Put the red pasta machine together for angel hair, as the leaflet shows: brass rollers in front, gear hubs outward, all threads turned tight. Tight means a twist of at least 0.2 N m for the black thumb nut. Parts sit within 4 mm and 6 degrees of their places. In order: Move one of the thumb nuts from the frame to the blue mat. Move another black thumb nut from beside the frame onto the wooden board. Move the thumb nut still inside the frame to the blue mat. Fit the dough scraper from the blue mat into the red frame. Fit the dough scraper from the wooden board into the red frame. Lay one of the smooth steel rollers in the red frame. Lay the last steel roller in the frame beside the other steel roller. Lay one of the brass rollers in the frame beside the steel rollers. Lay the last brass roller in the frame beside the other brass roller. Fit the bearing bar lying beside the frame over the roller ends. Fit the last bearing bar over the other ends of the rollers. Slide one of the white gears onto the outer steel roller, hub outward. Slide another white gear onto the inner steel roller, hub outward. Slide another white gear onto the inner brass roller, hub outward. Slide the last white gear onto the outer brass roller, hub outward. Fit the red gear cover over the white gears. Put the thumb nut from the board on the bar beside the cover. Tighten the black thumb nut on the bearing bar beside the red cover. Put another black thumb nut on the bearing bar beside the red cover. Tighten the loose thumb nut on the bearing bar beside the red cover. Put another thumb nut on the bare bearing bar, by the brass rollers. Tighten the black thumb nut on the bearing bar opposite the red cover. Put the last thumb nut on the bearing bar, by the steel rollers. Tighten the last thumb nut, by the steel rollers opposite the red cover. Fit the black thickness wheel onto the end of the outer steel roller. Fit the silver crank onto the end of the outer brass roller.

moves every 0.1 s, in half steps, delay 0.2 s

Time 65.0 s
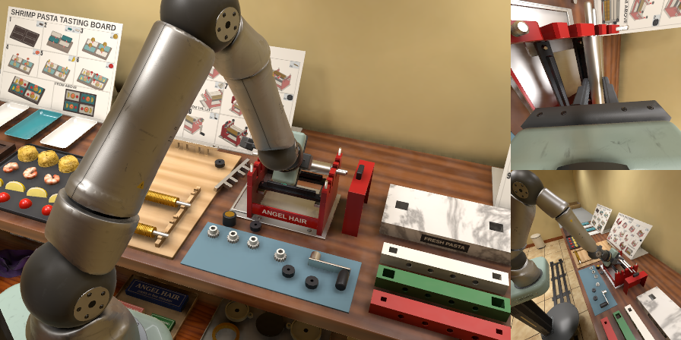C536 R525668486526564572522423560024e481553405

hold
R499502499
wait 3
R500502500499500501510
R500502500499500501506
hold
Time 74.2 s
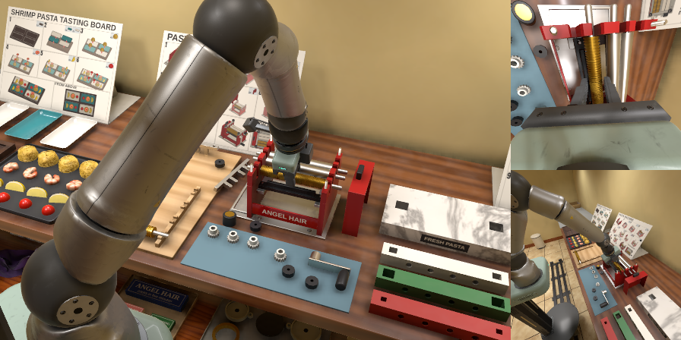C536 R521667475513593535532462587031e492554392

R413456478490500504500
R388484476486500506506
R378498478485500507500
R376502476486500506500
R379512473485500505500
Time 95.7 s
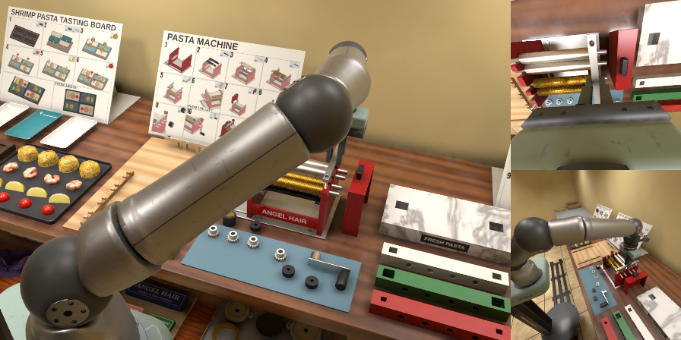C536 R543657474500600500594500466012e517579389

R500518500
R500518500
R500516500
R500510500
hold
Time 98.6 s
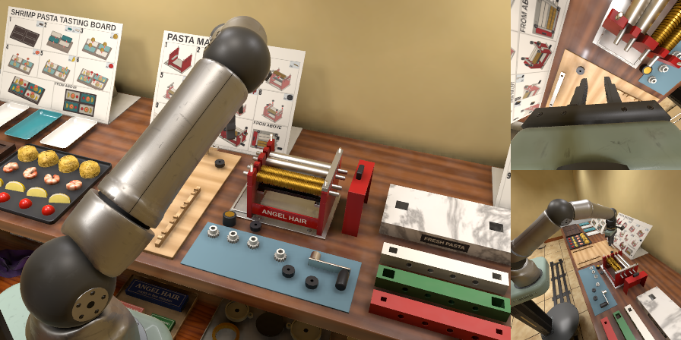C536 R481662510500600499519499402031e490578424

R429550584503544500500
R433550580501542499500
R445540564501534499500
R462526543501524499500
R484514523501514501500
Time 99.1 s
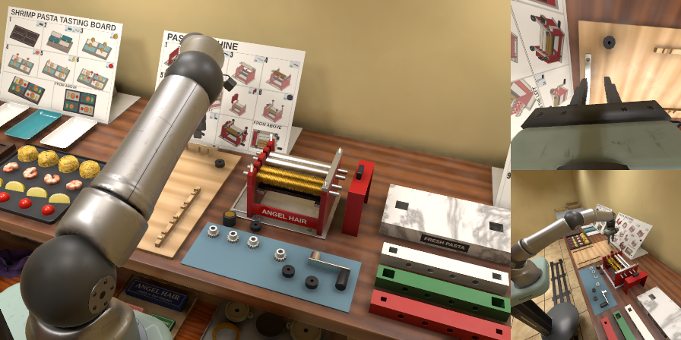C536 R461676532500600499477499403031e470597445

hold
hold
hold
R500516500
R500532497501500499500
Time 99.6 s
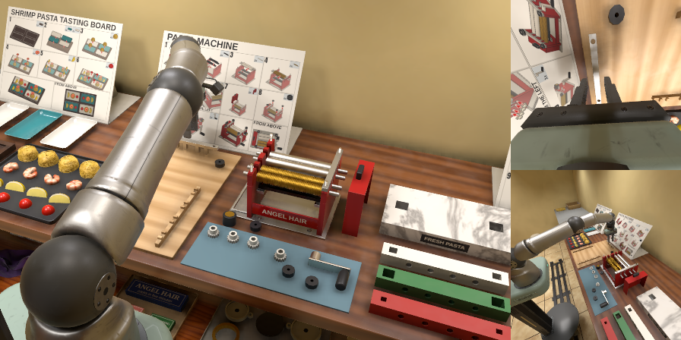C536 R456680538500600500466500406031e463605450

R500536497
R501528499
R501518501
R501508501
hold
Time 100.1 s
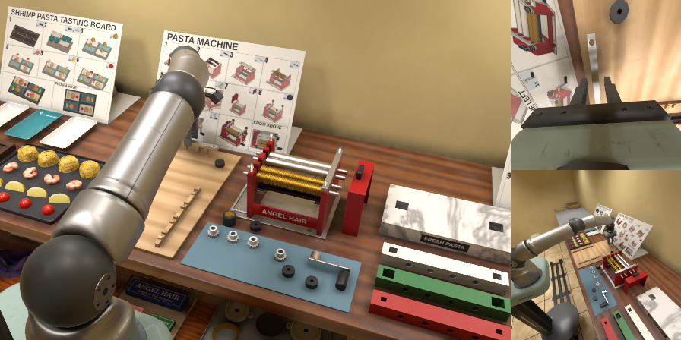C536 R456687538500600500466500406031e464607450

R500500500500500500469
hold
hold
hold
hold
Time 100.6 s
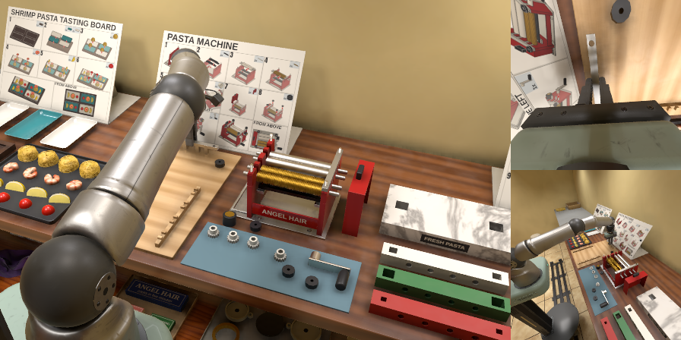C536 R456688538500600500466500406012e464608450

hold
R504468496500496500500
R511436486500486500500
R536426459500466500500
R561434436499444499500
R573438423499432501500e576416432
R576442417499428501500
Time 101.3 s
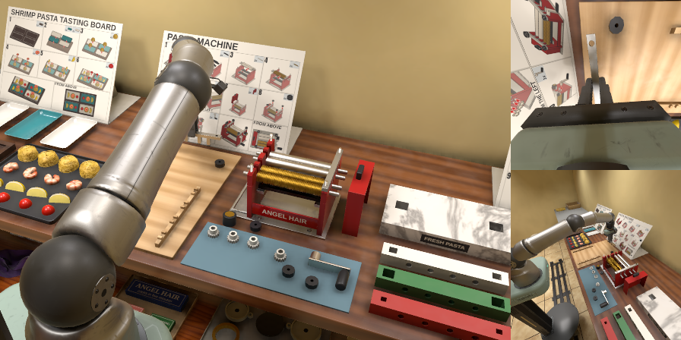C536 R460677534501600501479501402012e469598446

R576450417497428500500
R577456419497428500500
R576462420497426500500
R576468417497426500500
R576474417499428501500
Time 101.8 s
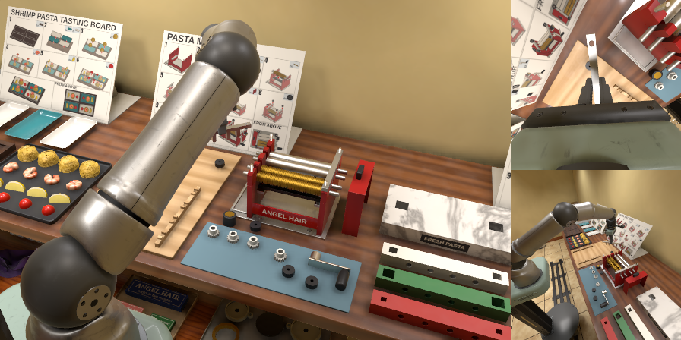C536 R480662512501600501544500410012e489579425

R574476422499430501500
R562480435500442500500
R545486452499456499500
R523494475499476499500
hold
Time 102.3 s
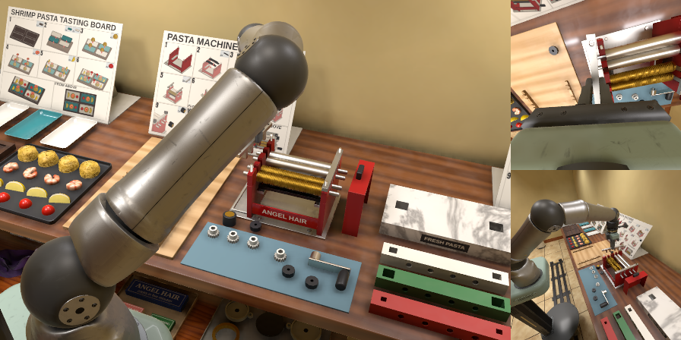C536 R500655491500600501590500456012e504573404

R500500500
hold
hold
hold
R500506500
R503514500499502501500
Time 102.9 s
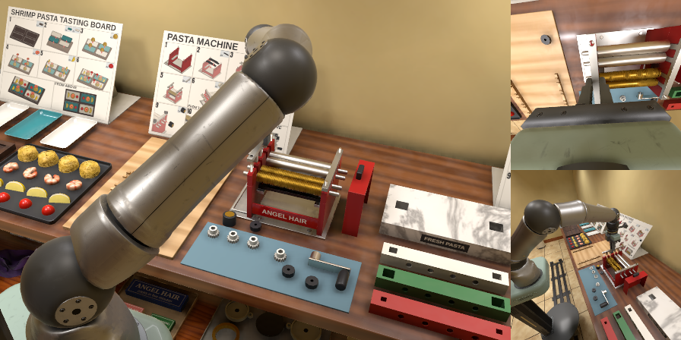C536 R503654488501600500594499466012e506572401

R501516501
R500514500
R499514499
R500516500
R500516500
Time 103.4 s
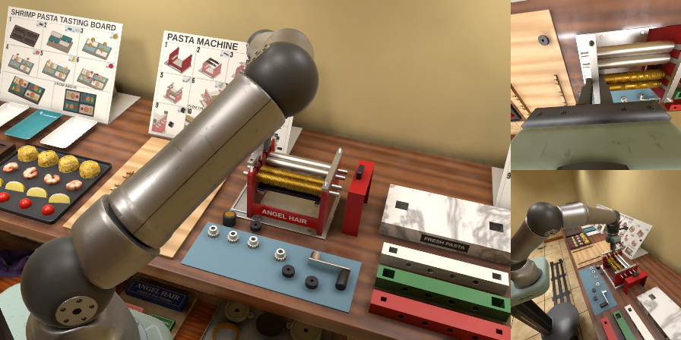C536 R503657488500600499594500465012e507574401

R500514500
R500514500
R500514500
R500510500
hold
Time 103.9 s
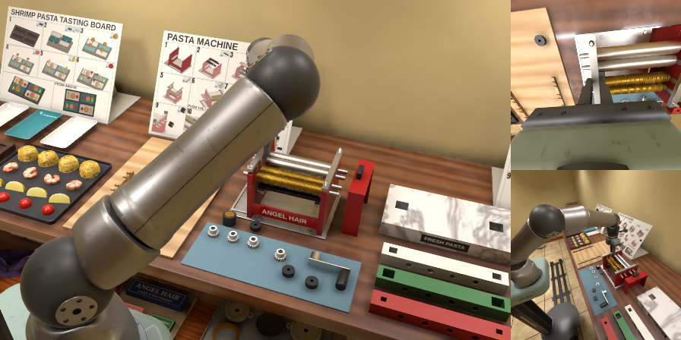C536 R504662488500600499594500465012e507576402

hold
R500502500
R500502500499500501516
R500500500
R500500500500500500500
hold
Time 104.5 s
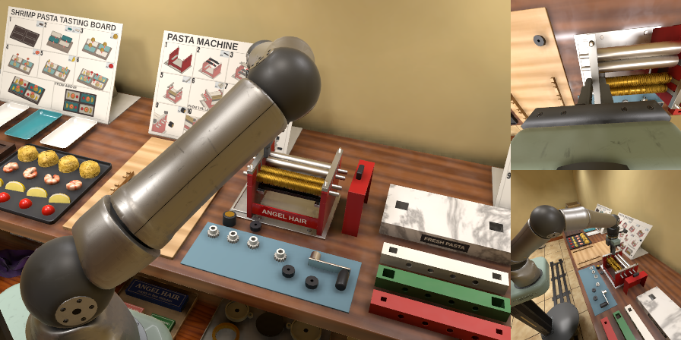C536 R504663488500600500594500465027e508576402

hold
hold
R500470500
R497442497503500497500
R484440485518500484500e468430456
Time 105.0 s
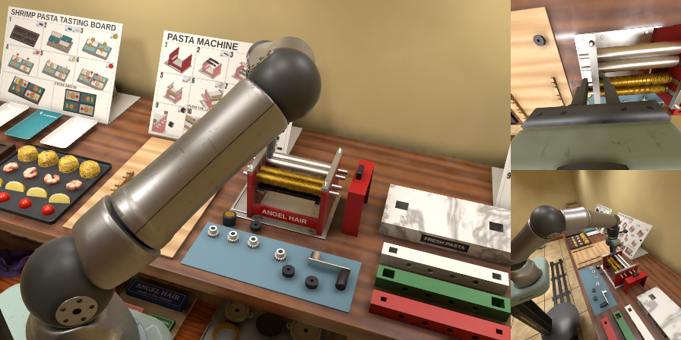C536 R504662488500600499594500465028e508576402

R467454471533500471503
R457474462540500464500
R454494459542500465500
R455510457536500476500
R454520456532498489500
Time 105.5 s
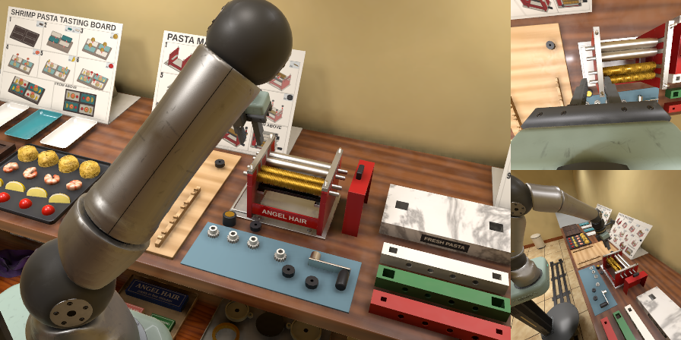C536 R496650482523594525592488463031e496556389

R458528457528496496500e419454484
R452550449522494512500e463480490
R448574442512492528500e536514488
R459582447494494530500e547524509
R471576461477496525500e521520536
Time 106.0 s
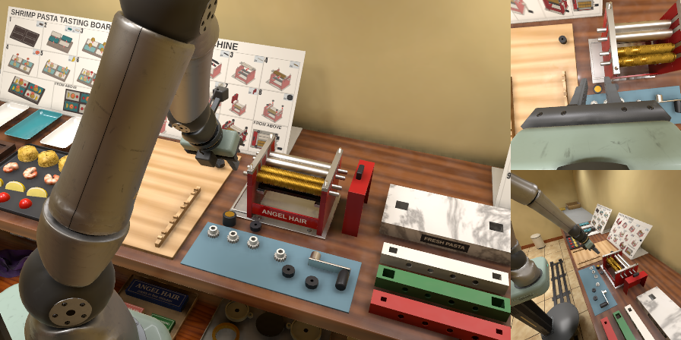C536 R483660468523584549593496464031e476541381

R478570471465498519500e539534540
R491564475458500515500e576560533
R494558475452500513500e586576535
R491548480455498510500
R493538485461498507500
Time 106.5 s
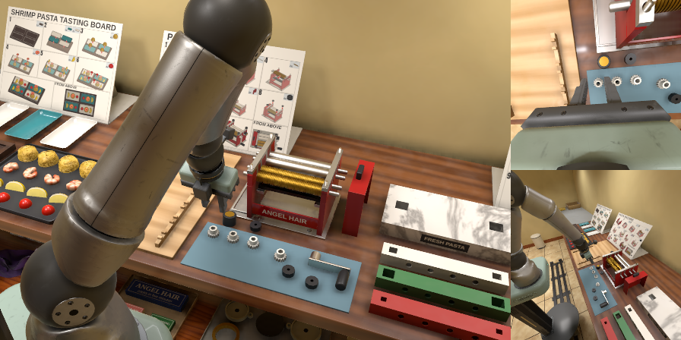C536 R477679458504597524593504465031e490551388

R496522490476500505500
hold
hold
hold
R504514501499500499500
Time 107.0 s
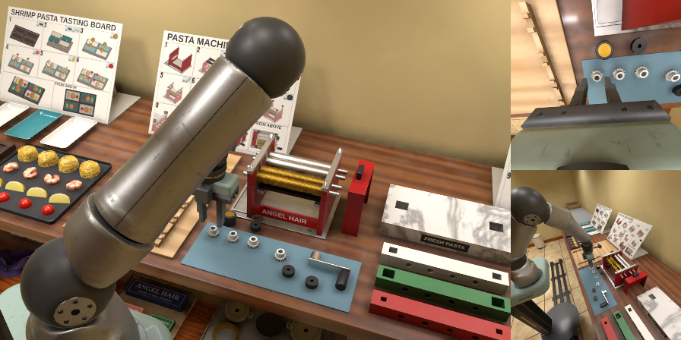C536 R476686455500600500594501465031e501564396

R506526500
R503530500
R500526500
R500516500
R500506500
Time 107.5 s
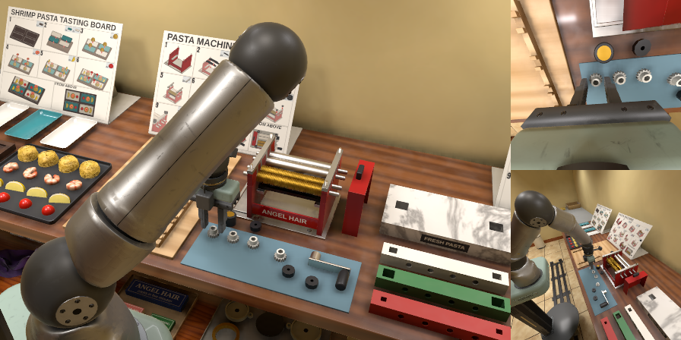C536 R477691455500600500594500465031e502566398

hold
R500500500500500500469
hold
hold
hold
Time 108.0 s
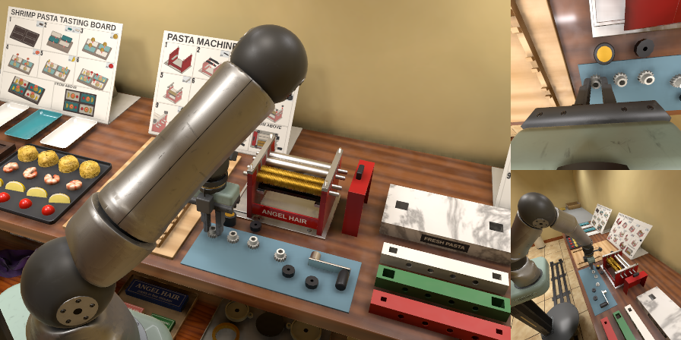C536 R477693455500600500594500465016e502568400

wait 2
R500470508497500492500
R502446524494500480500
R501452548485500461500e439486564
R503470572476500441500e419514614
R508476588473500430500
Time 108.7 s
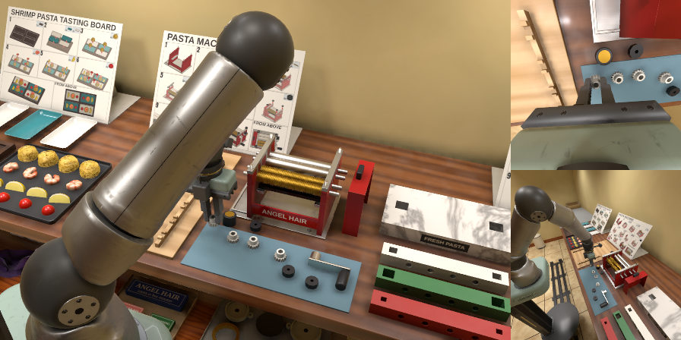C536 R477685459511599496593488465016e498564401

R515472592471498423500
R528470593471498417500
R542470592470498416500
R555468588470498416500
R564470583470498416500e395630582
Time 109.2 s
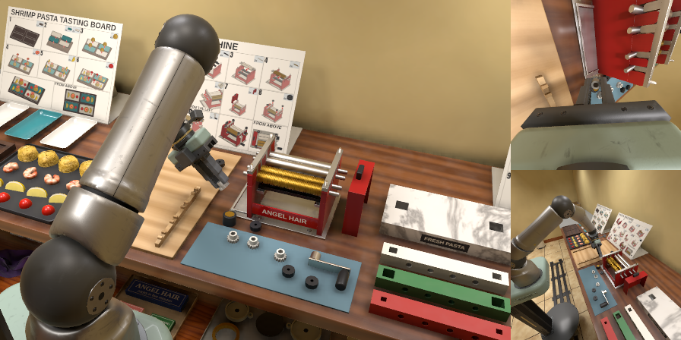C536 R482678483570566473562425477016e472576434

R558474572474498426500e395624561
R542478557479498444500e416604536
R528484535486498465500e450570518
R512494514494496483500e476530508
R503500503
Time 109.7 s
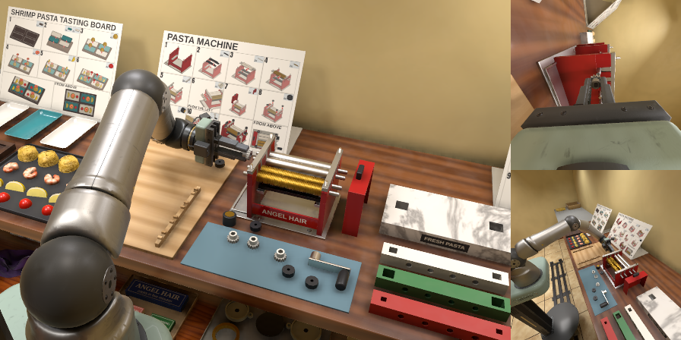C536 R496670502593504465504400499016e446608453

hold
hold
R501500499
R506498497
R510498496499502501500
R511500497
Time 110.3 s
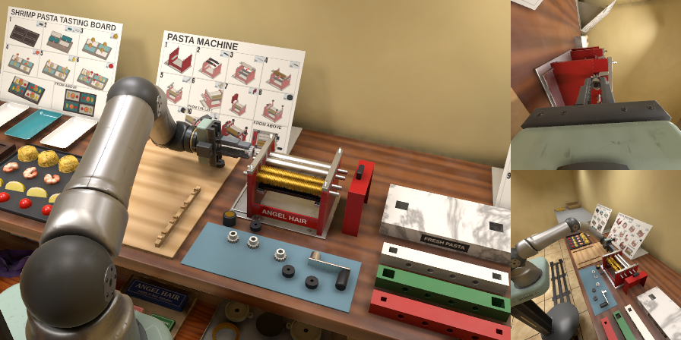C536 R497670503594499466500400500016e443612454

R511502497
R510502496
R510500496
R511500497
R511500497
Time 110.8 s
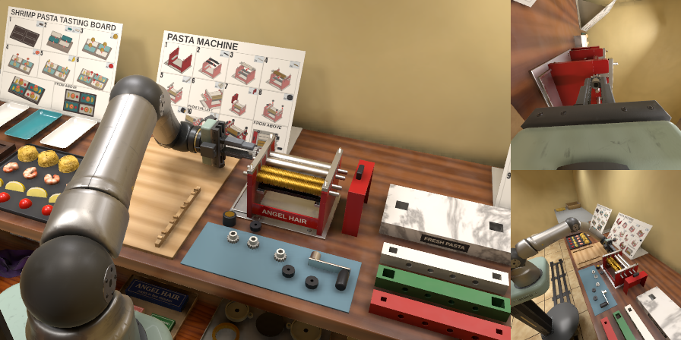C536 R499670502594500465500400501016e444611454

R510500496
R510500496
R510500496
R510500496
R510500496
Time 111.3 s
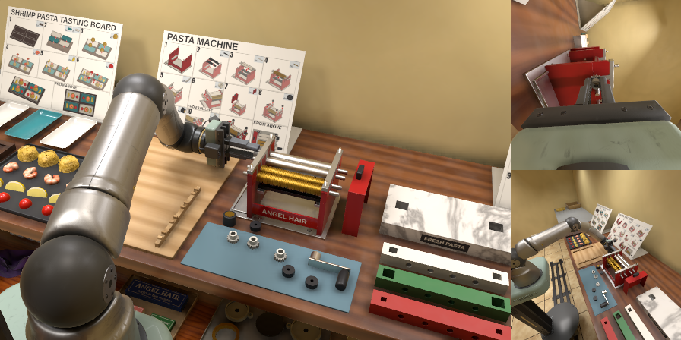C536 R502670501594500465500400501016e446610454

R508500497
hold
hold
R503500500501500501511
hold
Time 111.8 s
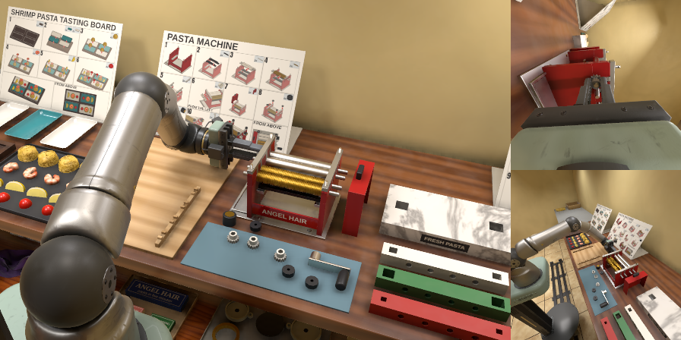C536 R504670500594500465500400501016e447609453

hold
hold
hold
hold
R472500506504494504500
R449500510510488510500
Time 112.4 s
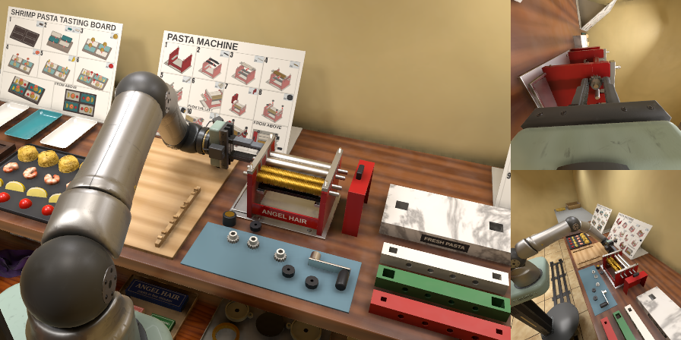C536 R504670500594501465501400500027e447609453

R450498500520474519500
R464500488531462532503
R467498480536458537500
R464498480536458537500
R465498478535458539500
